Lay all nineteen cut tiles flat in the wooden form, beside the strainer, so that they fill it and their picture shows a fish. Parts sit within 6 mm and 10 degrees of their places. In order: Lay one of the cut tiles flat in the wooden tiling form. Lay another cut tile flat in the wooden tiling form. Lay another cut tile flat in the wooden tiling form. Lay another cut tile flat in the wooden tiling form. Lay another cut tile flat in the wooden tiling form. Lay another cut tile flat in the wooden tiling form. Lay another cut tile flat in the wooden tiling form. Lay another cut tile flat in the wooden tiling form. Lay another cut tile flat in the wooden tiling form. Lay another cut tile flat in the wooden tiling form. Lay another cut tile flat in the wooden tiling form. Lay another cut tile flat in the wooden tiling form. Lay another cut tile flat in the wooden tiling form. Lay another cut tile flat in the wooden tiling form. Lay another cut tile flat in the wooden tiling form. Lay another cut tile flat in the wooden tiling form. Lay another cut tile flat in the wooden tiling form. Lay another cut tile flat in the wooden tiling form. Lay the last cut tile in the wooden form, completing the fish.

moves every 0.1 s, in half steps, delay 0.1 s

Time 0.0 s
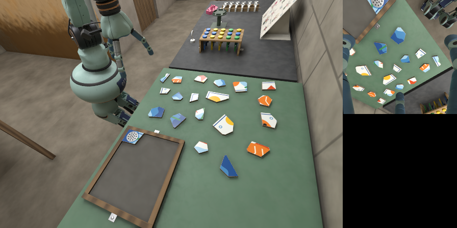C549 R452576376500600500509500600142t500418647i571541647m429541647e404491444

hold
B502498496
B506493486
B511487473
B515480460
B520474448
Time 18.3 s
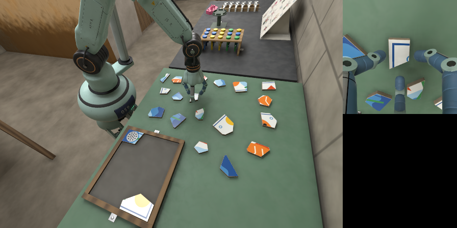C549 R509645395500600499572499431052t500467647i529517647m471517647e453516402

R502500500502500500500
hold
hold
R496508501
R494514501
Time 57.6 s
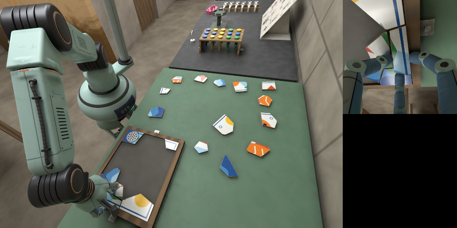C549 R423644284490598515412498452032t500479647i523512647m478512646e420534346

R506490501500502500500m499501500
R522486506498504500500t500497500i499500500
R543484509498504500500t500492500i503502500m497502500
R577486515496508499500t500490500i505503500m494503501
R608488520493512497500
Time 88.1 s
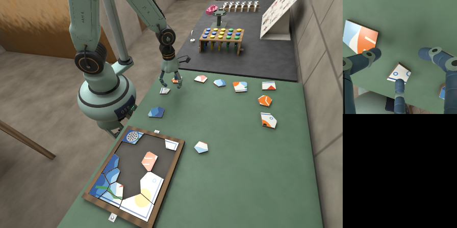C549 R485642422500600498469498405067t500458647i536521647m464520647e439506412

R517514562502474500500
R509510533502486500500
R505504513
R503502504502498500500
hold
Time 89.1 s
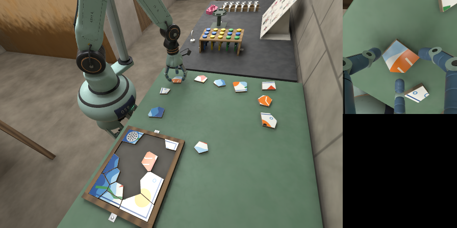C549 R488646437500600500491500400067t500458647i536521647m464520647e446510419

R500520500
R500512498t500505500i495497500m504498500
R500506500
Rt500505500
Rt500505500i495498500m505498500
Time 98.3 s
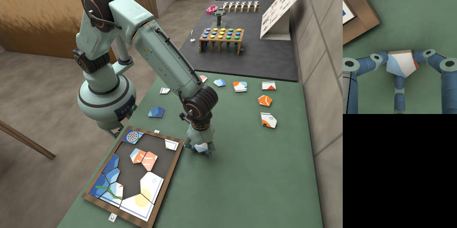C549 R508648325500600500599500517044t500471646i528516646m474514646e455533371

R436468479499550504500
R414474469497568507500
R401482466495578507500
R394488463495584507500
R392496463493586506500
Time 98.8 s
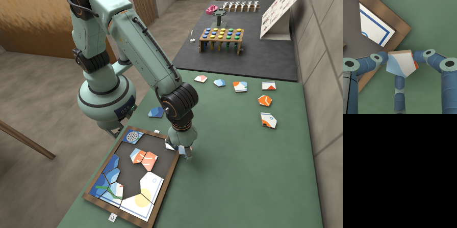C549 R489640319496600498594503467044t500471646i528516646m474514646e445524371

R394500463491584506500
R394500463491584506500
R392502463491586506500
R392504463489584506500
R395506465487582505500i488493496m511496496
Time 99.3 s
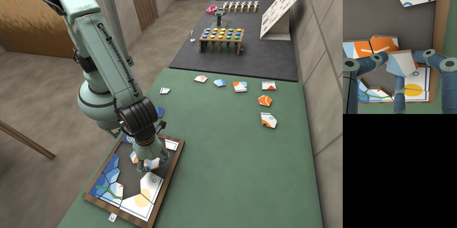C549 R459640309489599497541502409044t500471646i528516646m474514646e434520368

R406508469487574505500
R423510473489562504500
R449510482493542504500
R474506491496522501500
R489502498498508500500
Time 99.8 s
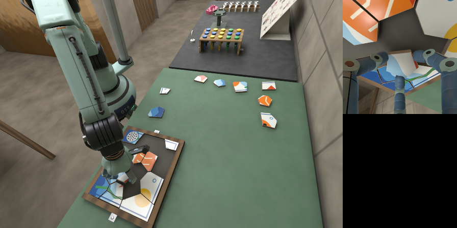C549 R436642301484599496479492402044t500471646i528516646m474515646e427520363

hold
hold
R502500500
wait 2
R500502502t500508498i489493496m510497497
R500506502t500507498i489494497
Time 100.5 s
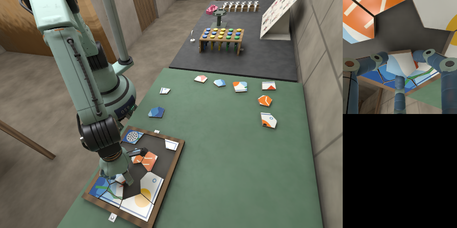C549 R435642301483598495476491403044t500471646i528515646m474515646e427520363

R500510502m509497498
R500512502i489495497
R500510500m508497498
R500506500t500506498
Ri490494496
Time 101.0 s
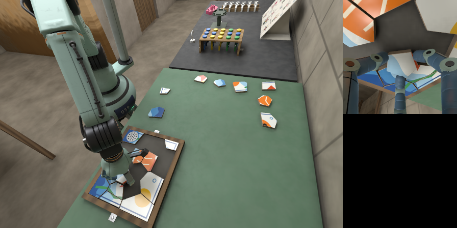C549 R435645301483598495476491403045t500471646i528516647m474516646e427521362

hold
R500500500
hold
Rt500504499i492496498m506497498
R500502500t500501500i497499500m502499500
Rt500499500i501501500m499501500
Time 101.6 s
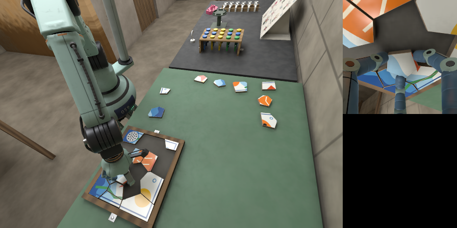C549 R435645301483598495476491403045t500471646i528516646m474516646e427521362

R500502500t500497500i503502500m497502500
R500500500t500496500i503502500m497502500
R500492500
R500486500t500497500i499500500m498501500
R505482503i499500500
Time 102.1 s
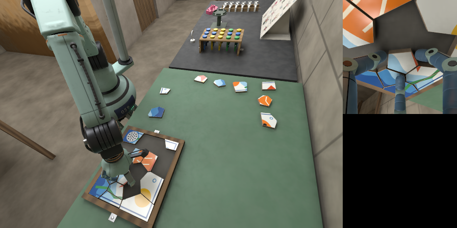C549 R435645301483598495476491403053t500467647i532518647m471518647e427521362

R515482511500502500500t500494500i503502500m495502500
R539482529500506498500t500483500i514508500m485508500
R561484549500508498500
R584490568499510496500t500488500
R598494578499512496500
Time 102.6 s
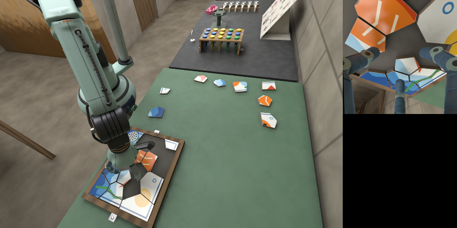C549 R443640308484599495472491404078t500453647i540523647m460523647e429517368

R605498582499514496500
R605500582501514494500
R605500582501514494500
R605502584501514496500
R607502584501514496500
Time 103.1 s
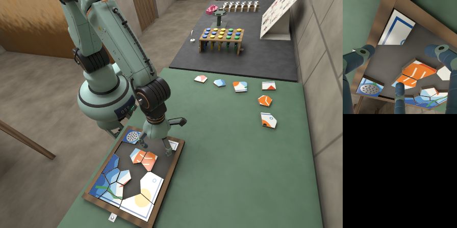C549 R471639329487599495460491409087t500448647i545526647m456526647e438516378

R605502582501514494500
R605500582501514494500
R605500584503514493500
R605502584503514493500
R607502584501514494500
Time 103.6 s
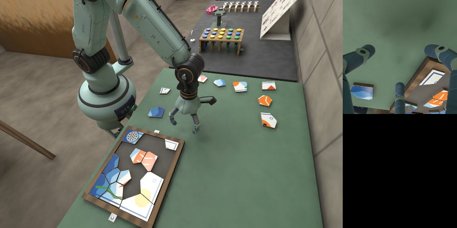C549 R500640352490599497448492415087t500448647i545526647m456526647e450519386

R607502584501514496500
R605502582501514496500
R605502582501514494500
R605502582501514494500
R605502584503514493500
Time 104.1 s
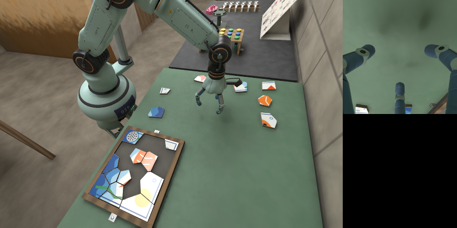C549 R529640375494600498437494423087t500448647i545526647m456526647e464528395

R605504582503512493500
R607510582501512494500
R603516581501514496500
R593520573501512496500
R578520559501510496500
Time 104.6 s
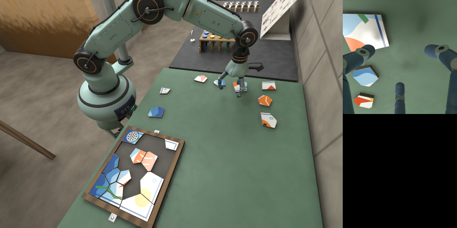C549 R558642398497600499427497431087t500448647i545526647m456526647e480547405

R551516538501506496500
R527512521501504496500
R509506506
hold
hold
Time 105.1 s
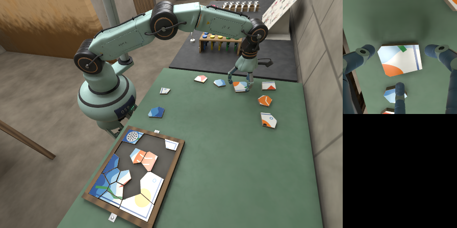C549 R570645407500600500423500436087t500448647i545526647m456526647e486562411

hold
R500506500
R502512500
R502520500
R500522500
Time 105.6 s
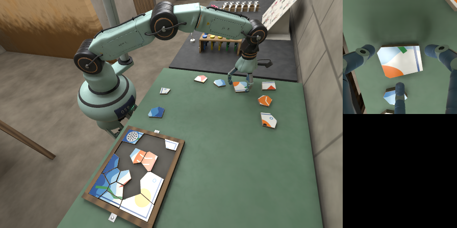C549 R571647407500600500424500436087t500448647i545526647m456526647e487562411

R500516500
R500510500t500505500i496498500m504497500
hold
R500504500t500505500
Rt500505500i496498500m504497500
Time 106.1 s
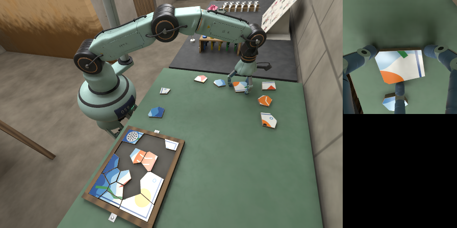C549 R571650407500600500424500436083t500452647i543525647m457525647e487564411

Rt500500499i496497500m504498500
Rt500499500m504498500
Ri500499500m504498500
Rm504498500
Rm504498500
Rt500501500i499500500m501500500
Rt500505499i494497499m505497499
Rt500508499i489494499m510494499
Rt500509499i487493498m513493498
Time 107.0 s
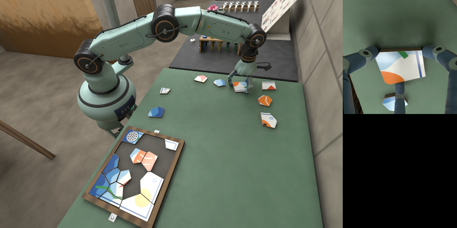C549 R571650407500600500424500436076t500454646i540523646m460523646e487564411

Rt500508499
R500502500
R500490500
R497478496500496500500
R481468488500486500500
R460464476502474500500
R430466457502454500500
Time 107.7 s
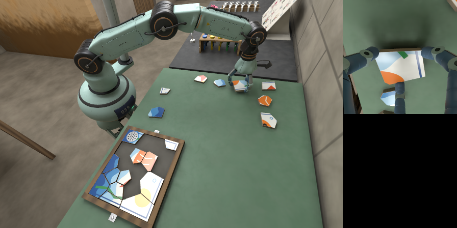C549 R569646406500600500427500432075t500455647i539523647m461523646e486559410

R404470442500434502500
R388478434500424502500
R381488429502420502500
R381494427502420502500
R381498427502418502500
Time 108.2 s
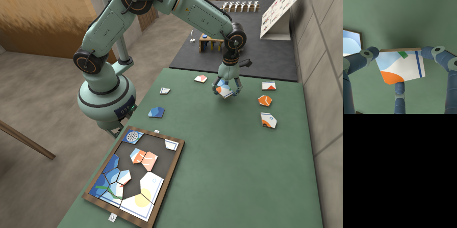C549 R543640391500600501478501402075t500455647i539523647m461523646e469533401

R383500428502420502500
R381500427502418502500m510493498
R380500425502418502500
R382498426502418502500
R382498426502420502500
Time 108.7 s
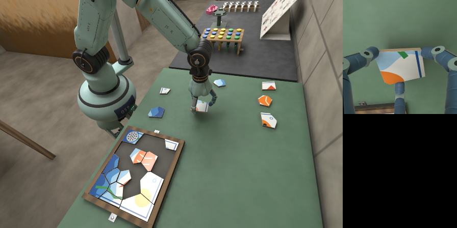C549 R510640371499600503553504415075t500455647i539523647m461522646e451518392

R380500425502418500500
R382500425502418500500
R382502426502420500500
R381504427502420500500i490493498
R382506426502420500500
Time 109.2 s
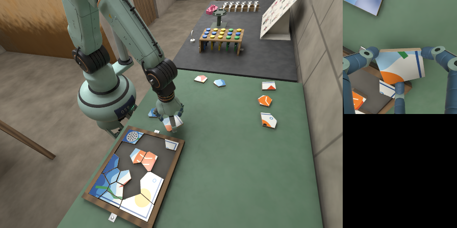C549 R477640352498600505597503476075t500455647i539523647m461522646e437511386

R394508432502428502500
R410508443502438502500
R443506463500460502500
R471504479500480502500
R490502492500492502500
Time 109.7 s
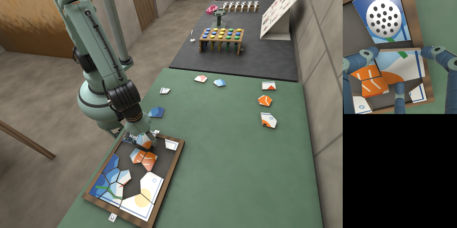C549 R452642337496600506594501535075t500455647i539522646m461522646e428510380

R497502496
hold
hold
R502502500
R502506500t500507499i491494499m509494499
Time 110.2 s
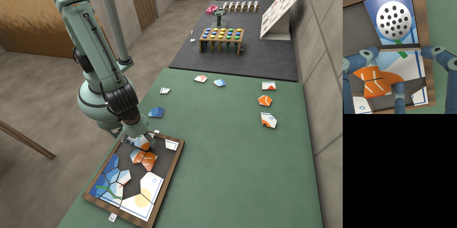C549 R450642336495600506592502539075t500455647i539522646m461522646e428511379

R500510500
R500514500i492495499
R500512500t500506499m508495499
R500508500
R500504500
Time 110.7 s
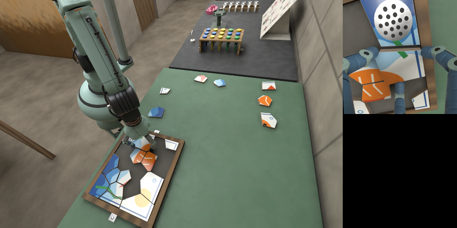C549 R450645336495600506592502539075t500454647i539522647m461522647e430512377

Ri493495499
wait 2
R500502500t500503500i496498500m504497500
Rt500501500i499500500m500500501
Rt500498500i502501500m498501500
R500500500t500497500i503502500m498501500
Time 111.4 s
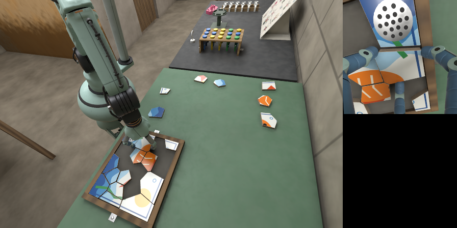C549 R450646336495600506592502539076t500453647i540522647m460522647e430512376

R500490502t500498500
R505480503500502500500
R520474508500506498500m499501500
R540472516498512498500t500506500i494497500m506498500
R571474528498522498500t500512500i489495500m511495500
